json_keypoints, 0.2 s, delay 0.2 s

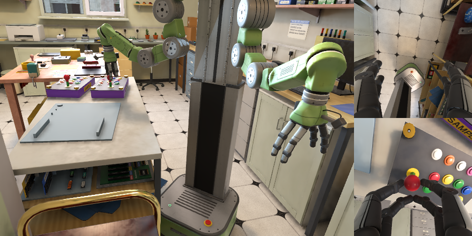R 72 -593 118, -7 3 -100, -52 -86 1, 31, tips 18 -25 146, 18 23 146, -18 6 141, -18 -7 141. L 417 461 139, 0 0 -100, 79 -62 0, 126, tips 18 74 147, 18 -74 147, -18 -74 147, -18 74 147. Base. Camera 1109 442 494, -80 -45 -41, -50 86 3
{"right": {"points": [79.9, -597.0, 237.4, 85.0, -571.3, 117.5, 58.5, -615.2, 118.0], "thumb": [18.3, -24.7, 146.2], "index": [18.4, 22.6, 146.3], "middle": [-18.4, 6.3, 141.0], "ring": [-18.4, -6.7, 140.9]}, "left": {"points": [416.9, 461.2, 258.7, 474.3, 416.2, 138.6, 359.2, 506.2, 138.7], "thumb": [18.4, 74.0, 146.6], "index": [18.4, -74.1, 146.5], "middle": [-18.4, -74.1, 146.5], "ring": [-18.4, 74.1, 146.5]}, "base": [0.0, 0.0, 0.000]}

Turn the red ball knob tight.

{"right": {"points": [78.3, -595.7, 238.1, 89.4, -564.9, 118.4, 54.1, -618.0, 118.4], "thumb": [18.3, -31.4, 145.8], "index": [18.4, 29.4, 145.9], "middle": [-18.4, 23.2, 144.3], "ring": [-18.4, -23.2, 144.5]}, "left": {"points": [416.6, 462.0, 258.5, 474.0, 416.8, 138.5, 358.9, 506.8, 138.5]}}
